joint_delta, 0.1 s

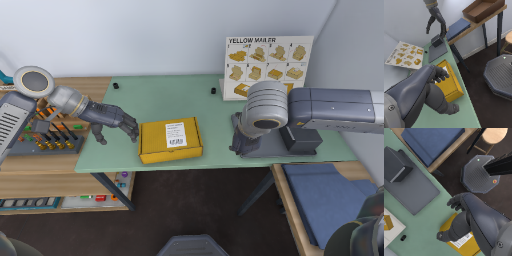R joints 46 100 -90 123 -101 84 68, 433 -167 978, 82 6 -57, -55 -20 -81, 76, tips 15 1 124, 21 92 126, 4 92 125, -12 93 122, -28 94 108. L joints 62 68 -69 95 102 -92 -50, 423 208 959, -6 -3 -100, -11 99 -2, 76, tips 15 -1 124, 22 -92 126, 4 -92 125, -13 -93 121, -27 -92 108. Torso joints 546. Base. Camera 109 -3 1401, 62 -3 -78, -4 -100 0

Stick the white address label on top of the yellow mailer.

R515503509500507502485499t500501500i500500500m500500500r500500500l500500500 L523511509497519476486499t500500501i500500500m500500500r500501500l499498499 T499 B500500500
